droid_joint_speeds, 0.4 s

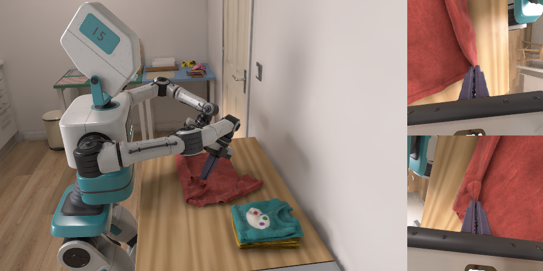R joints 92 -7 -105 48 -61 107 -56, 417 -4 54, -49 -20 -85, 79 32 -53, 3. L joints 94 49 -106 93 -64 103 -47, 346 276 42, -57 0 -82, -82 0 57, 3. Torso joints 269. Base. Camera 290 -1136 795, 11 90 -43, 99 -13 -2

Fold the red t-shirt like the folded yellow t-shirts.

[-0.03, -0.07, -0.01, -0.19, -0.02, 0.04, -0.12, 1.00, -0.01, -0.02, 0.00, -0.05, 0.00, 0.01, -0.02, 1.00, 0.000, 0.000, 0.000, 0.000]
